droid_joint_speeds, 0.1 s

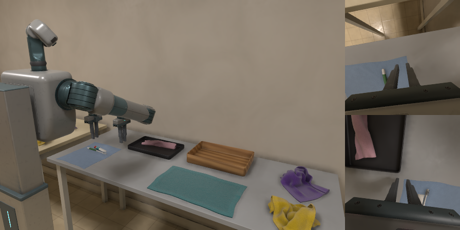R joints 66 9 -81 79 -115 90 -19, 622 27 868, 0 0 -100, -100 5 0, 25. L joints 83 43 -110 97 -99 66 -35, 598 271 859, 0 0 -100, 100 -3 0, 25. Torso joints 797. Base. Camera -642 -1046 1532, 85 45 -28, 47 -88 1

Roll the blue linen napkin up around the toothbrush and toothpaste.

[-0.12, -0.09, -0.02, 0.03, -0.12, 0.00, 0.12, 0.80, -0.04, 0.01, -0.04, -0.03, -0.06, -0.06, -0.04, 0.80, 0.000, 0.000, 0.000, 0.00]
